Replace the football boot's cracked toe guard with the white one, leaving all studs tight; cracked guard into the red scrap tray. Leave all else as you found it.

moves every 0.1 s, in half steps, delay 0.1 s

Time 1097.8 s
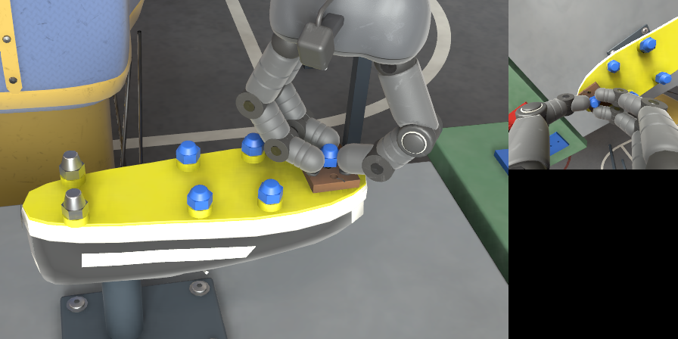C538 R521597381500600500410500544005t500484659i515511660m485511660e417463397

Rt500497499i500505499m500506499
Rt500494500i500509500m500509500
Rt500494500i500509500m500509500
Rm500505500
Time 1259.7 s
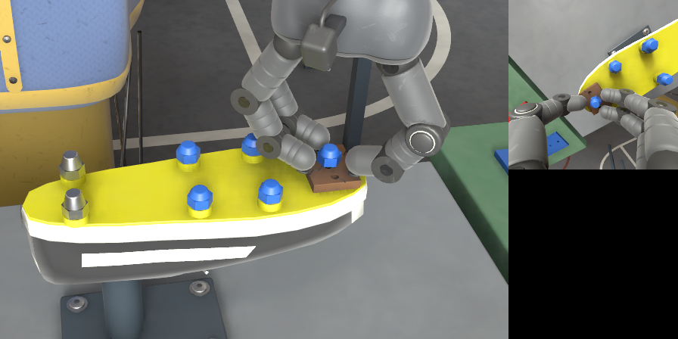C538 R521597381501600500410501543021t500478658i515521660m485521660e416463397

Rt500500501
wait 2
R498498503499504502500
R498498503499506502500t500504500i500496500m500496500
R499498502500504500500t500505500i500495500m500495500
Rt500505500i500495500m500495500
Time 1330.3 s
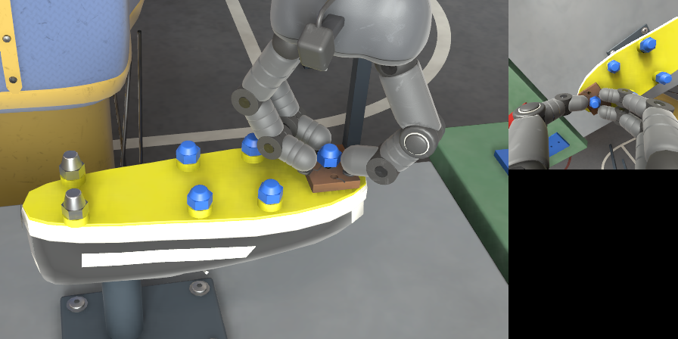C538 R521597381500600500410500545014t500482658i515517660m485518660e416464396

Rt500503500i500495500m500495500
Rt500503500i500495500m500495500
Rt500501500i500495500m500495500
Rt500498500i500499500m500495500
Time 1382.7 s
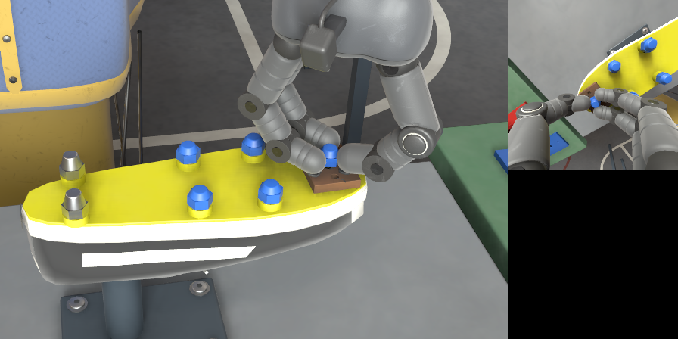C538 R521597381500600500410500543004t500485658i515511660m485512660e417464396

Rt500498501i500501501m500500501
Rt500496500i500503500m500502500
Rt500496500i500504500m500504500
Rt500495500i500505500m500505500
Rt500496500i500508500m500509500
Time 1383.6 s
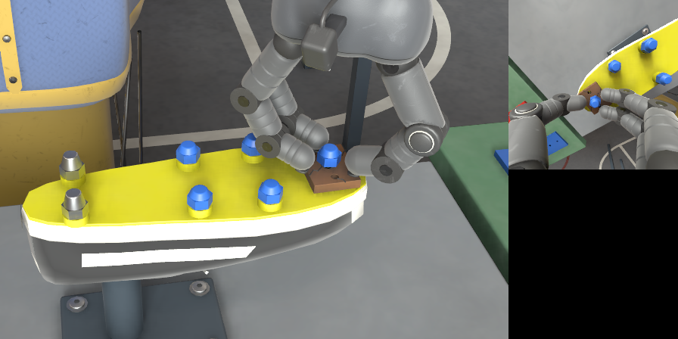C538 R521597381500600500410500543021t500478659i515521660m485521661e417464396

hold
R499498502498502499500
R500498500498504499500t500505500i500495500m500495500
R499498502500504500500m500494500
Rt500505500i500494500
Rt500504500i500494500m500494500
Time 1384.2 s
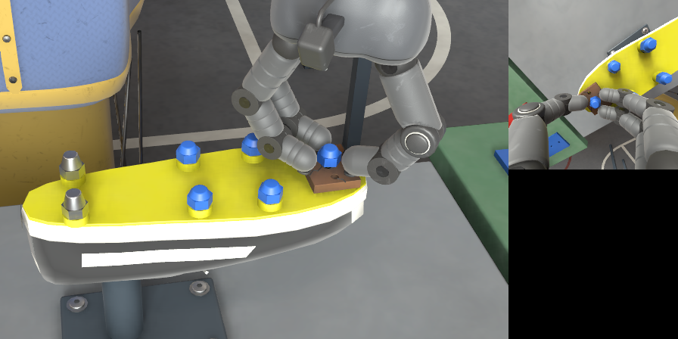C538 R521597381500600500410500545014t500481659i515518661m485517661e416464396

Rt500503500i500494500m500494500
Rt500498500i500494500m500494500
Ri500494499m500494499
Rt500501499i500499499m500498499
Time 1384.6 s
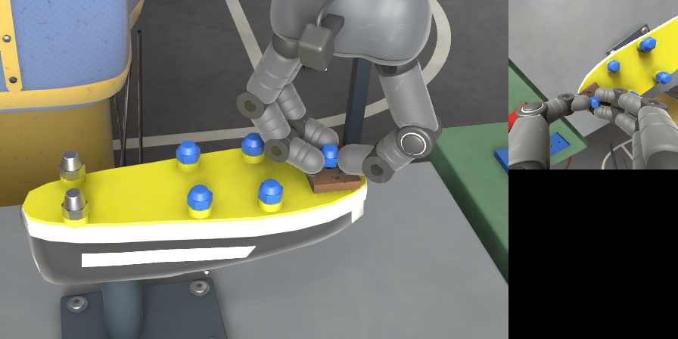C538 R521597381500600500411500545006t500484659i515511661m485512661e416464396

Rt500505498i500499498m500498498
R503498500499498502500t500506497i500498497m500497497
R502498501499496502500i500497498m500496497
Rt500503499m500497498
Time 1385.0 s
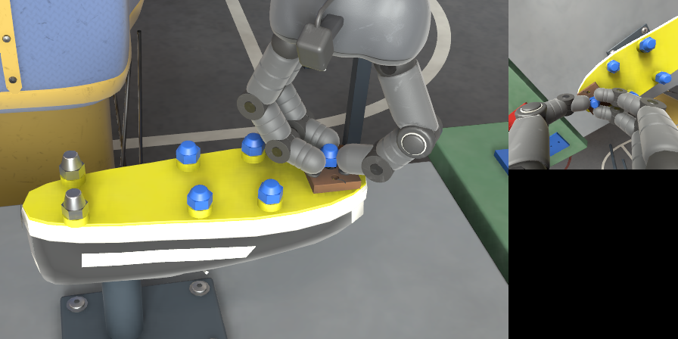C538 R520597381500600500410500544004t500484658i515510660m485511661e417464396

Rt500501500i500499500m500499500
Rt500498500i500501500m500501500
R499498502500498500500t500497500i500503500m500502500
Rt500496500i500504500m500503500
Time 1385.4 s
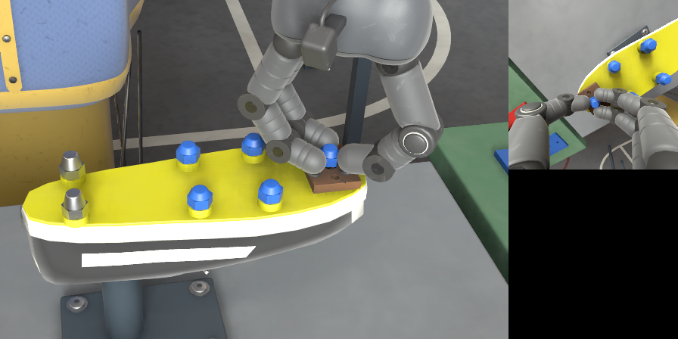C538 R521597381500600500410500543007t500483658i515511660m485512661e417463397

Rt500495500i500505500m500505500
Rt500496500i500508500m500510500
Rm500510499
Rm500505499
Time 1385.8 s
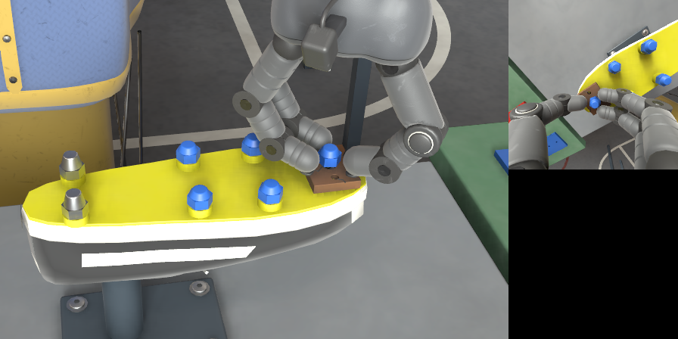C538 R520597381500600500409500542018t500478658i515518660m485519660e417463397

Rm500501500
Rm500498500
hold
R500496503500504500500m500499500
R500496503500506500500t500504500i500496500m500496500
Rt500505500i500495500m500495500
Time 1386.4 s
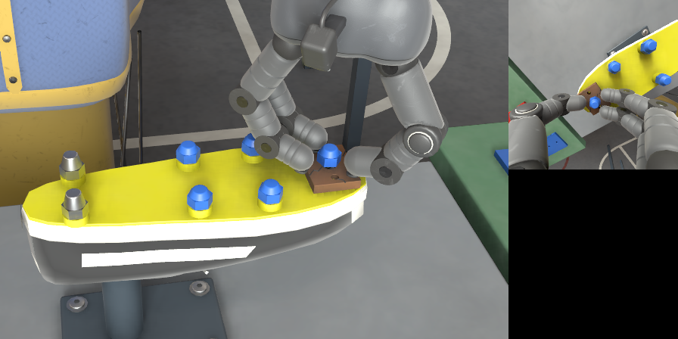C538 R520597381500600500410500544020t500478658i515520660m485521660e417464397

hold
Rt500503500i500495500m500495500
Rt500503500i500495500m500495500
Rt500503500i500495500m500495500
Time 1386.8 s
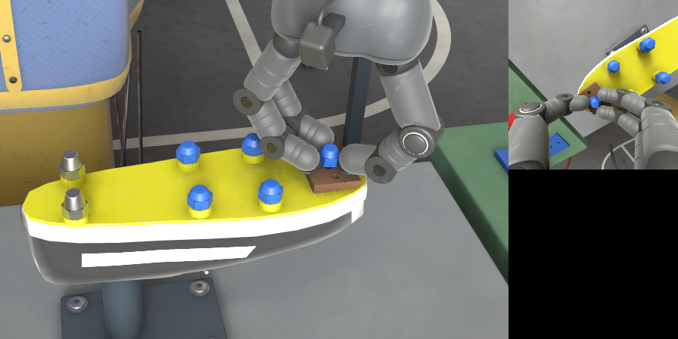C538 R520597381500600500411500545011t500483658i515515660m485516660e417464396

Rt500501500i500495500m500495500
Rt500498500i500495500m500495500
Ri500501500m500495500
R502498501500498500500t500502499i500499499m500499499
Rt500505498i500498498m500499498
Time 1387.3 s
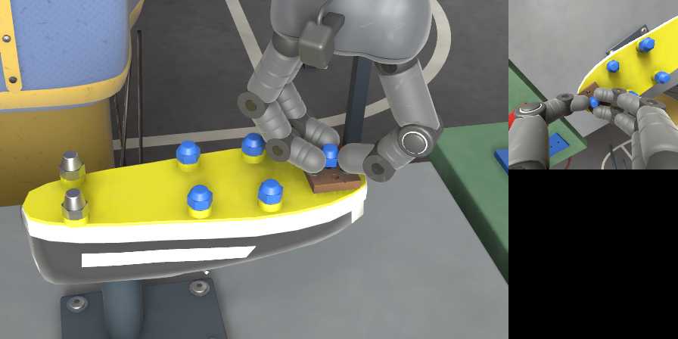C538 R520597381500600500410500545006t500482659i515510661m485511661e417464396

R502500501500496500500t500505498i500497498m500498497
Rt500501499i500500499m500500499
Rt500496500i500506500m500505500
Rt500493500i500509500m500509500
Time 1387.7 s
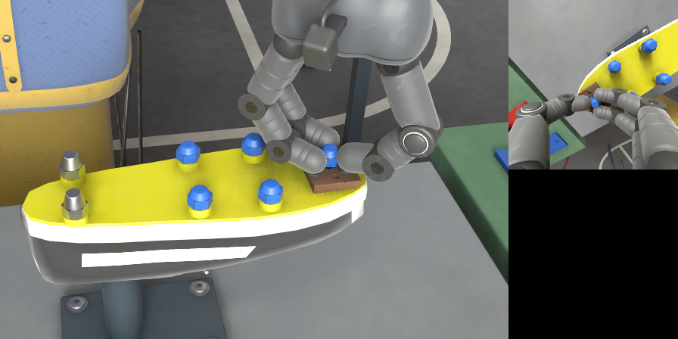C538 R521597381500600500409500542004t500485658i515511660m485512660e417464397

Rt500494501i500509500m500509500
Rm500506500
Rm500502500
hold
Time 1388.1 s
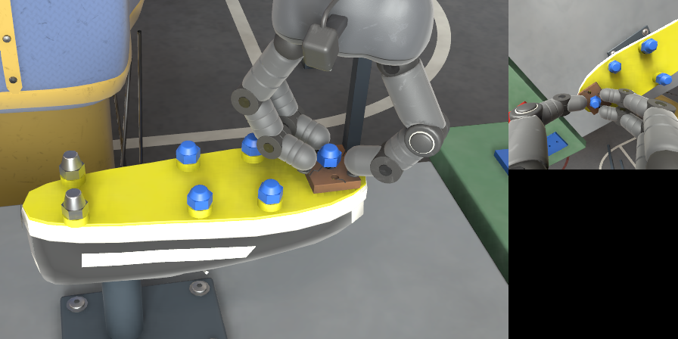C538 R521597381500600500409500543020t500478659i515520660m485520660e417464397

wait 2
R499498502500502500500
R499498502500504500500t500505500i500496500m500496500
R499498502498504499500t500506500i500495500m500495500
Rm500495500
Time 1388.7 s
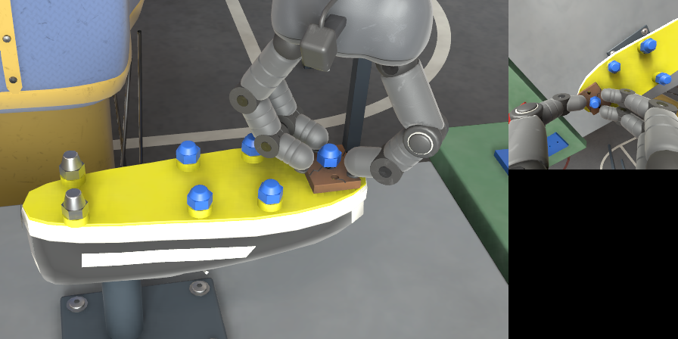C538 R521597380500600500410500544017t500480659i515519660m485519660e417464396

Rt500504500i500495500m500495500
R500496503t500503500i500495500m500495500
Rt500498499i500495500m500495500
Ri500495500m500495500
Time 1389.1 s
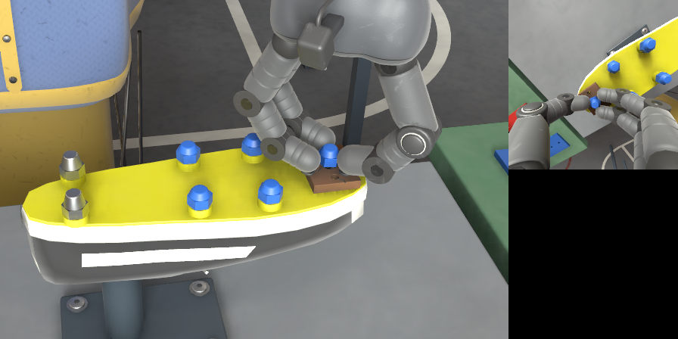C538 R521597380500600499411501545008t500484659i515514660m485514660e416464396

Ri500495500m500494499
Rt500499500i500501500m500494499
R502498501500498500500t500502499i500500499m500499498
Rt500504499i500499499m500498498
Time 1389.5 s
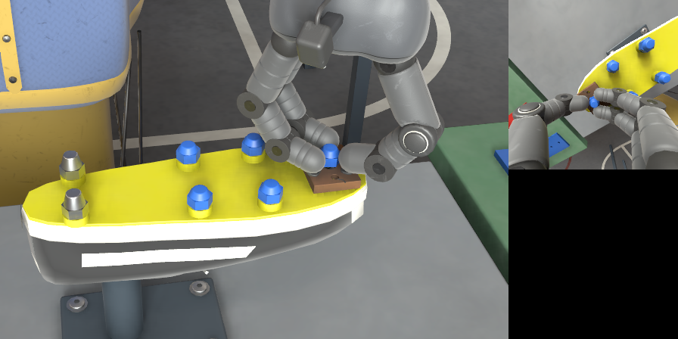C538 R520597381500600499410501545006t500482658i515510660m485510661e416463396

R502498501500496500500t500505498i500497498
Rt500502499i500500499m500500498
Rt500497500i500506500m500505499
Rt500494501i500509501m500509500
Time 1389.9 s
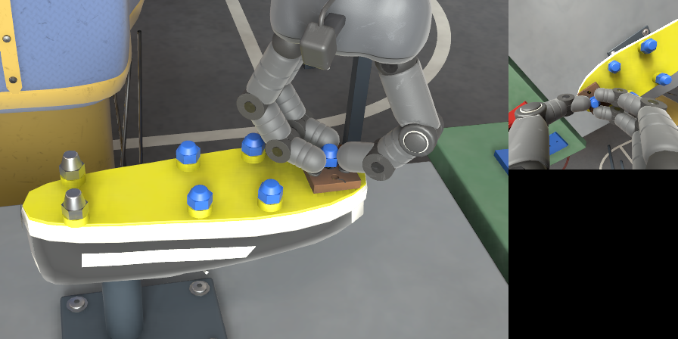C538 R521597381500600499409501542005t500484657i515511659m485512660e416463397

Rt500494502i500509501m500509501
Rt500496501
Ri500502500m500502500
hold
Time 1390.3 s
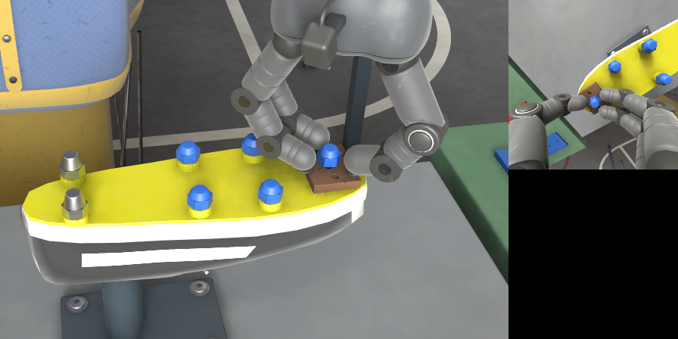C538 R521597381500600499409500543021t500478659i515521660m485521660e416463397

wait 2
R499498502500502500500
R499500502500506500500t500505500i500495500m500496500
Rt500506500m500495500
Ri500495500m500495500
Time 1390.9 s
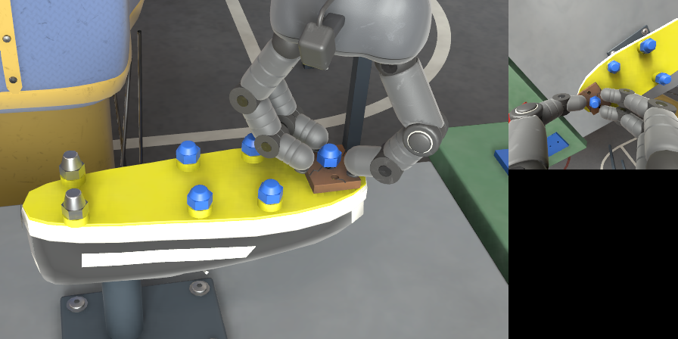C538 R520597380500600500411500545016t500480659i515518660m485519660e416464396

Rt500504500i500495500m500495500
Rt500503500i500495500m500495500
Rt500498500i500495500m500495500
R500498503i500495500m500495500
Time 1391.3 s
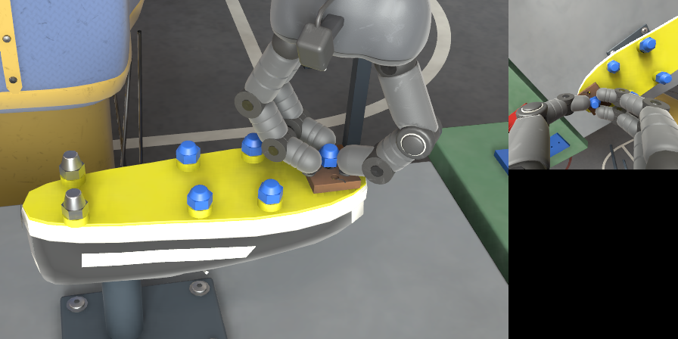C538 R521597380500600500411500545007t500484659i515513660m485514660e416464396

Ri500495500m500494500
Rt500501499i500499499m500499499
R502498501500498500500t500503498i500499498m500499498
R502498501500496500500t500505498i500497498m500498498
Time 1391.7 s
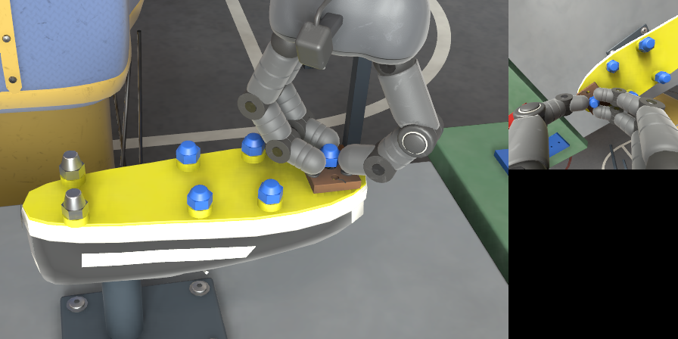C538 R520597381500600500411500545006t500482659i515510661m485511661e416464396

R502498501500496500500i500497498
Rt500500501i500499500m500499500
Rt500497501i500501501m500501501
Rt500496500i500502500m500502500
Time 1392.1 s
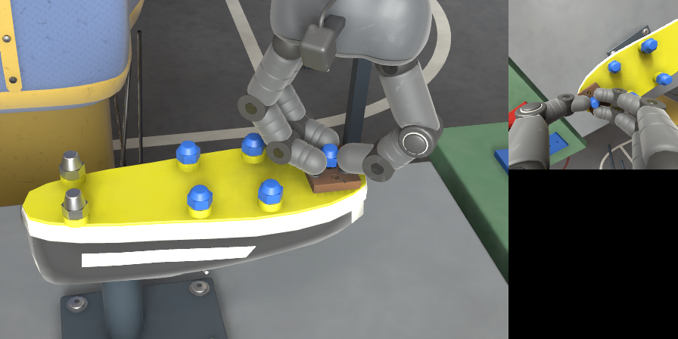C538 R521597381500600500410500543005t500484658i515510660m485512661e416464396

Rt500495500i500504500m500503500
Rt500495500i500505500m500505500
Rt500496500i500510499m500509499
Rt500499500m500509499
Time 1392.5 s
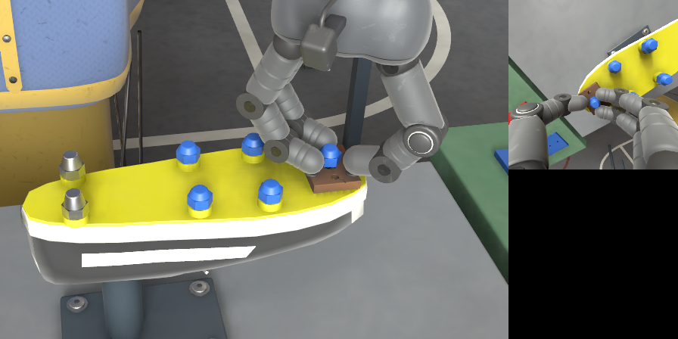C538 R521597381500600500410500543013t500479658i515514661m485514661e417464396

Ri500505500m500505500
Ri500501500m500501500
Rm500499500
hold
R499498502500502500500m500499500
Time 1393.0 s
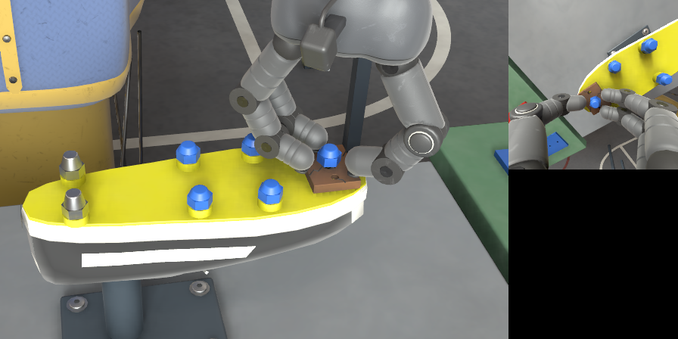C538 R521597381500600500410500543021t500478658i515521660m485521660e417464396

R499498502500504500500t500504500i500496500m500496500
Rt500505500i500495500m500495500
Ri500495500m500495500
Rt500503500i500495500m500495500
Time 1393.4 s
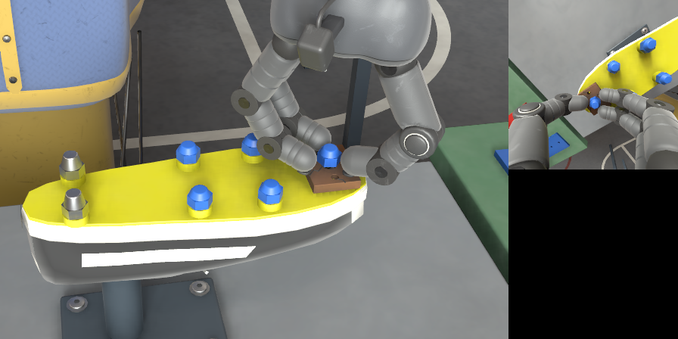C538 R520597380500600500410500545014t500482658i515517660m485518660e416464396

Rt500503500i500495500m500495500
Rt500503500i500495500m500495500
Rt500501500i500495500m500495500
Rt500498500i500495500m500495500
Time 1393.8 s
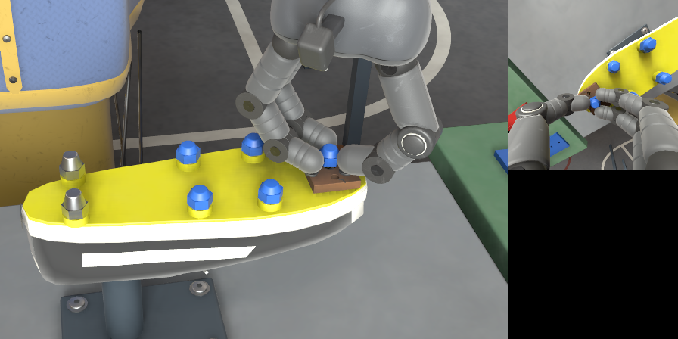C538 R521597381500600500410500544005t500484659i515511660m485512661e416464396

Ri500501500m500494500
R500498503500498500500t500502499i500500499m500499499
Rt500505498i500498498m500498497
R502500501500498500500m500498497
R499498502500498500500t500502498i500500499m500500498
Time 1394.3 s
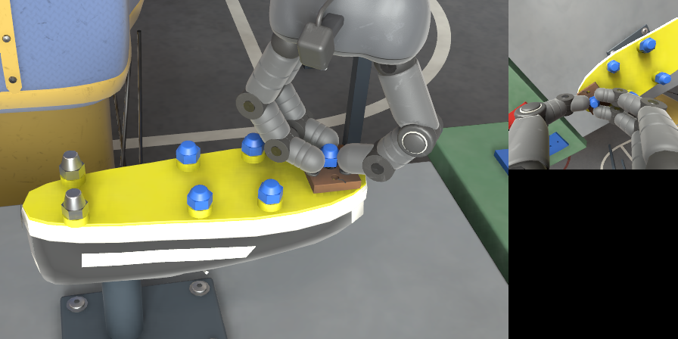C538 R520597381500600500410500544004t500484658i515511660m485511660e416464396

Rt500497500i500506500m500505500
Rt500494500i500509500m500508500
Rt500494501i500509501m500509501
hold
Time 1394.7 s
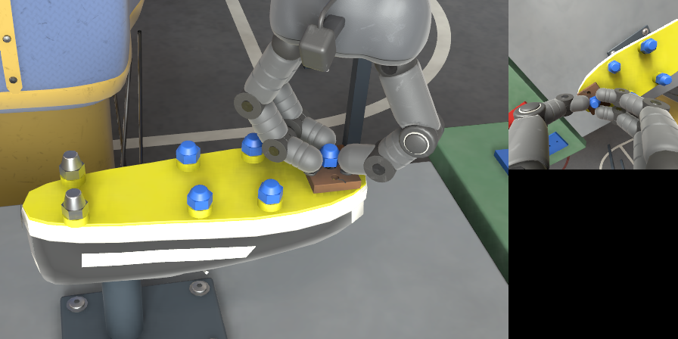C538 R520597381500600500410500543011t500482658i515515659m485515660e416464396

Rm500502500
hold
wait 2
R502498501500502500500
R503498502500504500500t500506500i500496500m500496500
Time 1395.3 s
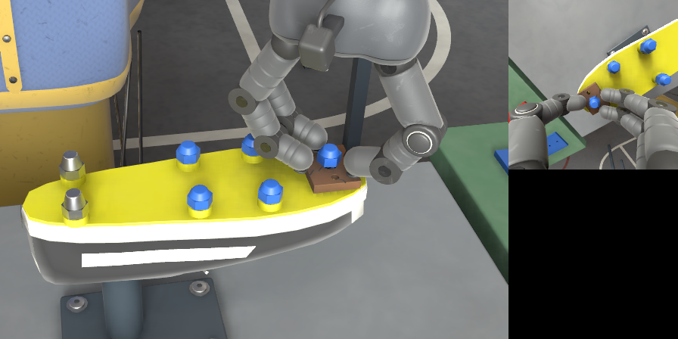C538 R520597381500600500410500543021t500478659i515520660m485521660e416464396

Ri500495500m500495500
R500498503500502500500t500506500i500495500m500495500
Rt500504500i500495500m500495500
Rt500503500i500495500m500495500
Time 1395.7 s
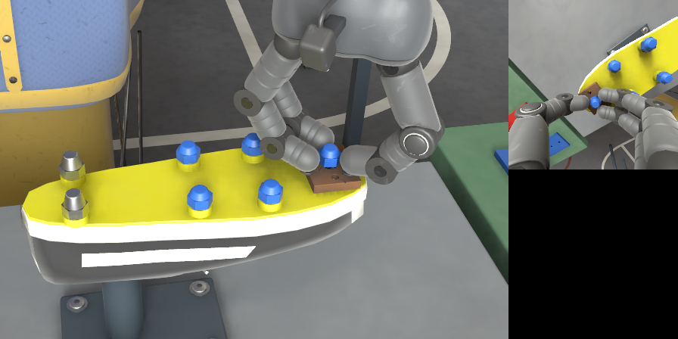C538 R521597381500600500411500545010t500484659i515516660m485516660e416464396

Rt500499500i500495500m500495500
Rt500498499i500498500m500495500
Ri500500499m500494499
Rt500501499i500499499m500499499
R502498501500498500500t500504498i500497498m500498498
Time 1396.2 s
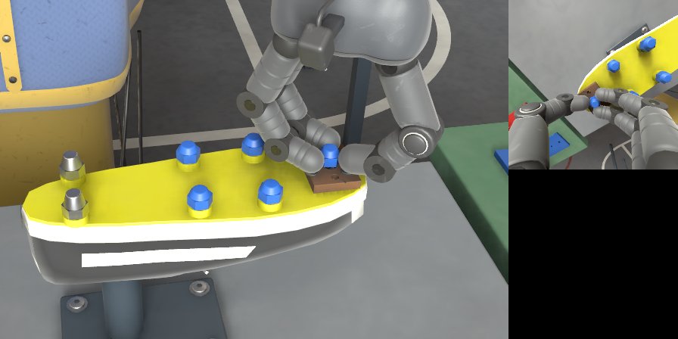C538 R521597381500600500411500545006t500483659i515512660m485511661e416464396

R502498501499496502500t500506498i500496498m500497497
R500498503499496502500t500503499i500497499m500498499
Rt500499500i500499500m500499500
Rt500497500i500501500m500501500
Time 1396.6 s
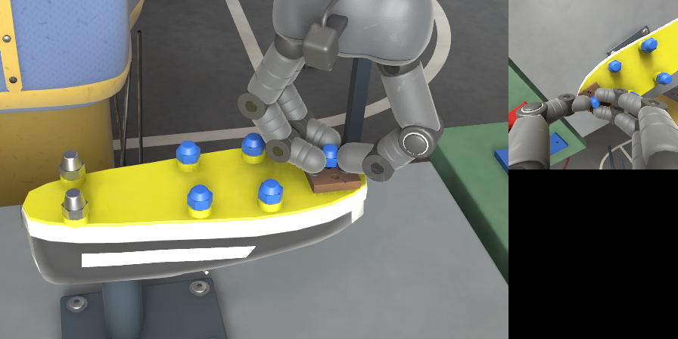C538 R521597381500600500410500543005t500484658i515512660m485511660e417464396

Rt500496500i500503500m500502500
Rt500496500i500505500m500504500
Rt500495500i500505500m500505500
Ri500507500m500510500
Ri500505500m500507500
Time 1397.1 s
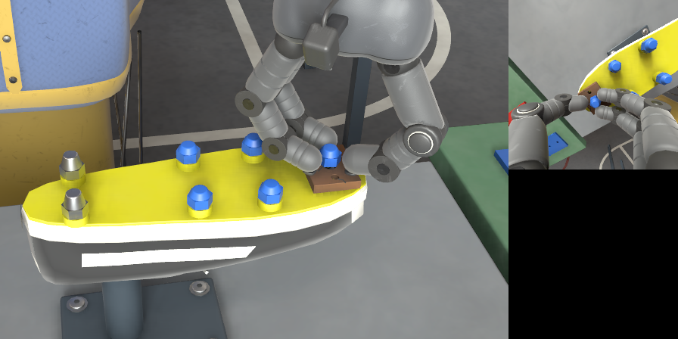C538 R521597381500600500410500543013t500480658i515516660m485515660e417464397

Ri500503500m500504500
hold
hold
R500498500m500499500
R498498499500502500500t500505501i500496500m500495500
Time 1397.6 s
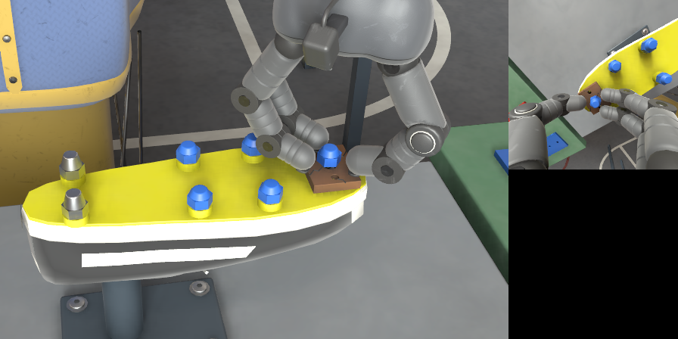C538 R521597381500600500410500543021t500478658i515521660m485521660e417464397

R497498500500504500500t500506501i500495500
Rt500505500i500495500m500495500
Rt500504500i500495500m500494500
Rt500503500i500495500m500494500
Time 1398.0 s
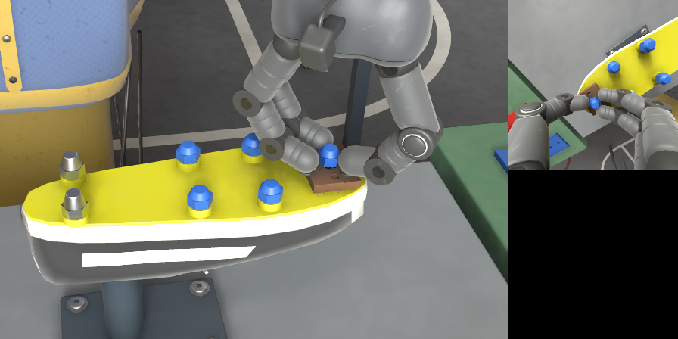C538 R520597380500600500410500544011t500483659i515516660m485516661e417464396

Rt500499500i500495500m500494500
R500498503i500495500m500494499
Ri500495500m500494499
Rt500502499i500500499m500498498
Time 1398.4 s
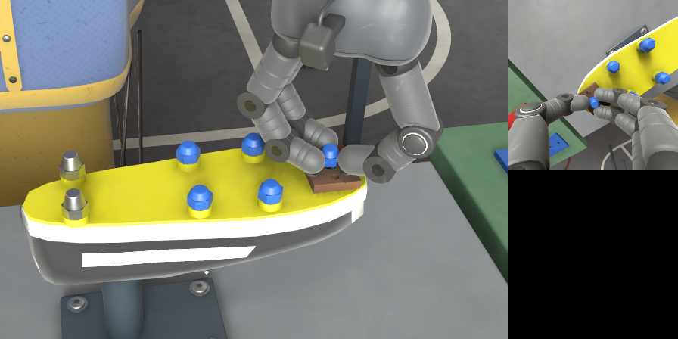C538 R520597381500600500410500544006t500483659i515510660m485511661e417464396

R502498501498498499500t500504498i500499498m500497497
Rt500506497i500498498m500496497
R502496501500498500500t500503498i500498499m500497498
Rt500501500i500499500m500499500
